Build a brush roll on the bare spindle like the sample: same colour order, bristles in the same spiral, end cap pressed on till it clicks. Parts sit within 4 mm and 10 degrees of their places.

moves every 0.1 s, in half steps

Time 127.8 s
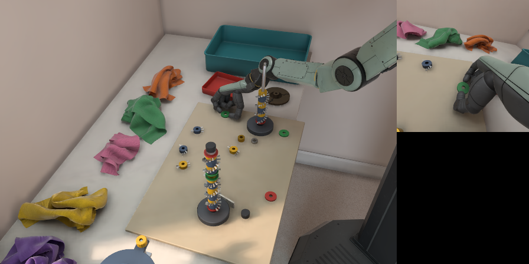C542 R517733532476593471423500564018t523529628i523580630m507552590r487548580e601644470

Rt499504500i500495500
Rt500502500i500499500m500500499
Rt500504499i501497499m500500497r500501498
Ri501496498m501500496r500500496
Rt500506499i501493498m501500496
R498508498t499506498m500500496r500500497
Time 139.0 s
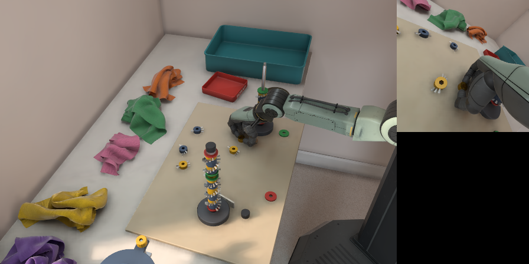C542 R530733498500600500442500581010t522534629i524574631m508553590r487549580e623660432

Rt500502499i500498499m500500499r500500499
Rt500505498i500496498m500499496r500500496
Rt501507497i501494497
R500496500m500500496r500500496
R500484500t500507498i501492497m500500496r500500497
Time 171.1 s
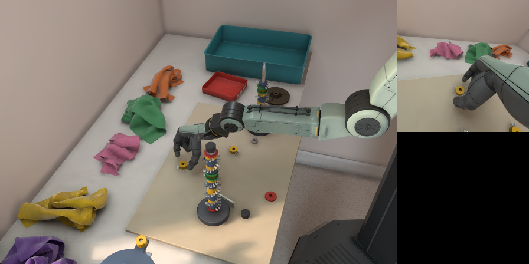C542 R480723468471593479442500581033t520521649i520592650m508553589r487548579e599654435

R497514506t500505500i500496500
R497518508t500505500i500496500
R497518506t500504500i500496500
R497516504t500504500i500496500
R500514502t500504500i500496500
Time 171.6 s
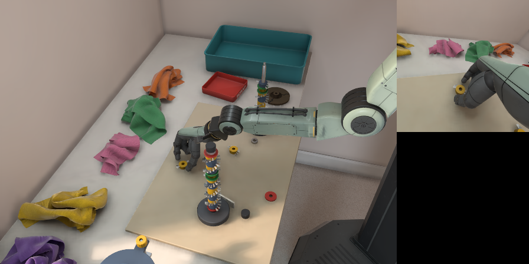C542 R479727469471593479442500581025t520526649i520587650m508553589r487548579e597653436

Rt500504500i500496500
Rt500504500i500496500
Rt499505500i500496500
Rt499505500i500496500
Rt499506499i500495500
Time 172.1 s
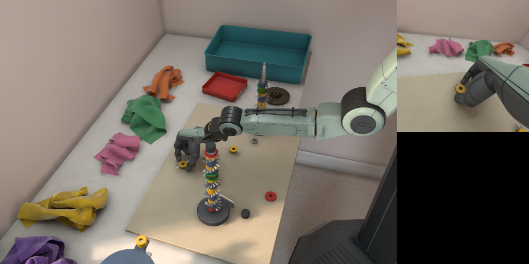C542 R479728469471593479442500581018t520529649i520581650m508553589r487548579e597653436

Rt499507499i500495500
Rt499507499i500495500
R500500500i500495500
R500488500t499504499i500497499
R502470502t500508498i501492498m500500498r500501498
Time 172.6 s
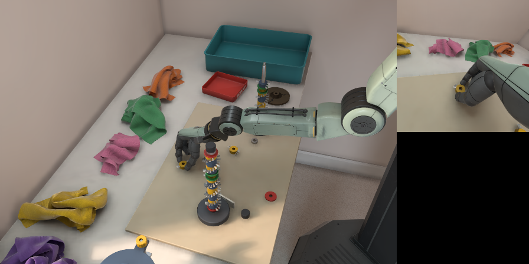C542 R479727469471593479442500581012t519533649i520577651m508553589r487548579e597653436

R509450507t501508498i501491497m500500496r500500496
R522436515500502498500t501506498i501493498
R539428525t501507498m500500496r500500497
R550426533t501509498i501492498m500500496r500500497
R558426538t502511498i502491498m500500496r500500497
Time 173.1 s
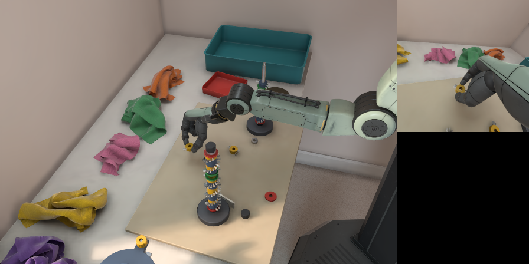C542 R487709475471594480443500582012t519533648i521576650m508553584r487549574e606656435

R561428540500502500500t502512497i502489497m500500496r500501497
R563432541t502513497i502487496m500500496r500501497
R564432539t502514496i502485495r500501497
R566432539m500500497r500501497
R566432539500502498500i502486496m500501497
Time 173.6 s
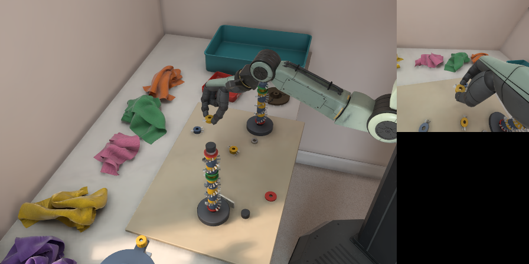C542 R505690486470593480443499582011t520534648i521576650m508553578r487550570e616658435

R566432539r500501498
R566432539498502500500
R566432537498502500500
R566430537500502500500
R566430537
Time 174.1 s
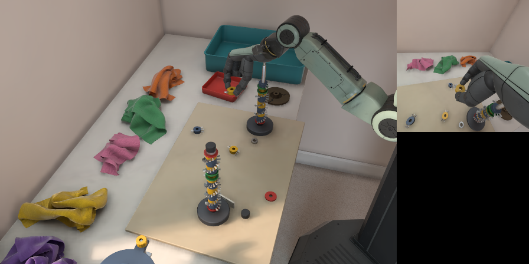C542 R523671496469593481445499584011t520534648i521576650m508554576r487551568e620659436

R566432537498502498500
R567434541498504498500
R569440545
R570458549
R570478551
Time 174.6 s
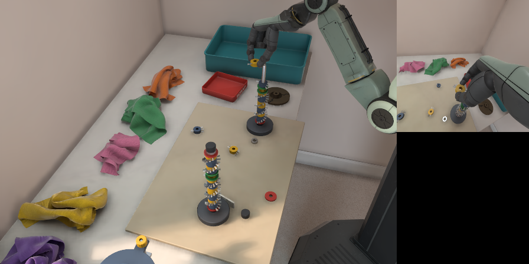C542 R540655506469593481447500585011t520534648i521576650m508554576r487551568e620658443

R564498547
R556510538
R541512524500502500500
R524510513
R511506506t502512497i501488496r500501500
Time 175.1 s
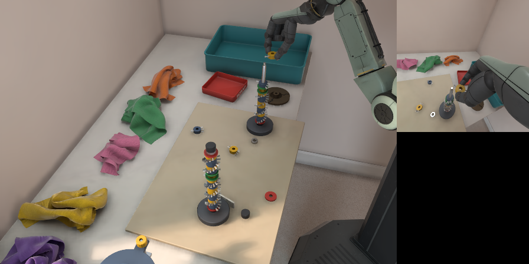C542 R555656517469593481448500585011t520534648i521576650m508554576r487551568e623658445

R504502501t502507499i500493498
R502500500t502505499i501494498
hold
Rm500500501
R500500500t500507499i500495499
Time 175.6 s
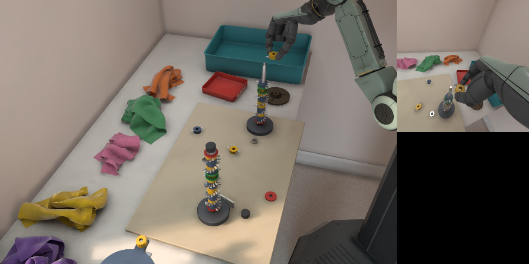C542 R555656517469593481448500585013t521533649i521576649m508554576r487552568e623658444

hold
hold
R488500496
R479500491
R473500488502498498500
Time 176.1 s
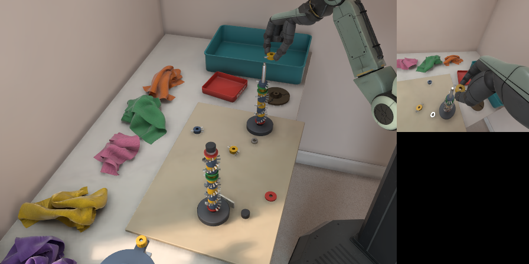C542 R553657516469593481448500585012t521534649i521577650m508554577r487552568e623658444

R475502489
R479504491500498500500
R487508494
R494508497
R498510498
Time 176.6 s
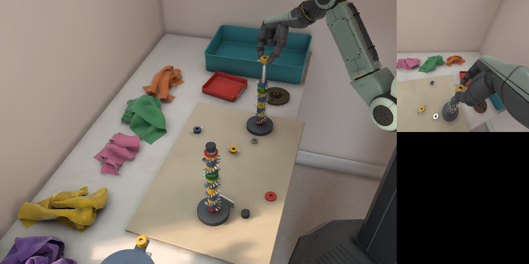C542 R548658514470594481447500585012t521534649i521577650m508554577r487552568e622658444

R500512500t500505498i501493498r500500501
R500514500
R500514500
R500518500
R500530500
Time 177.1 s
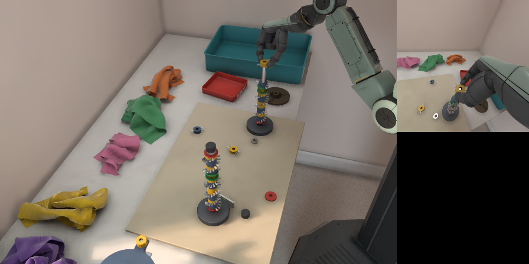C542 R548661514470594481447500585013t521533648i521576650m508554577r487552568e623658442

R500544500
R500552500
R500556500
R500546500
R502532500
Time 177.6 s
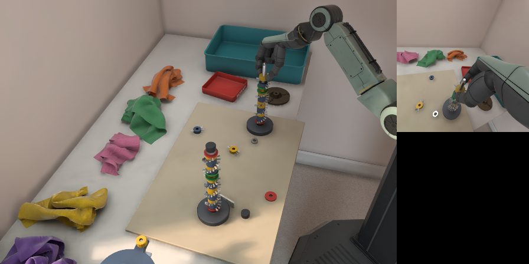C542 R548675514470593481446500584013t521533648i521576649m508554577r487552568e627660436

R502516500
hold
hold
hold
R500500500t500503500i500497500
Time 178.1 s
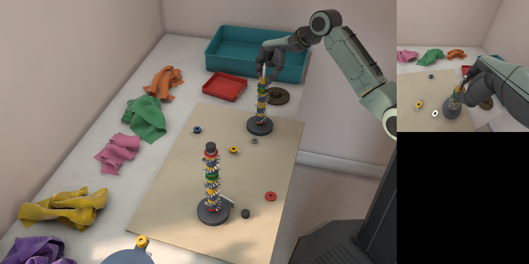C542 R548678514470594481447500584013t521533648i521576649m508554577r487552568e627660435

Rt500501500i500499500
Rt500499500i500501500
R500500500
Rt500499500i500501500
R502498500t500499500i500501500
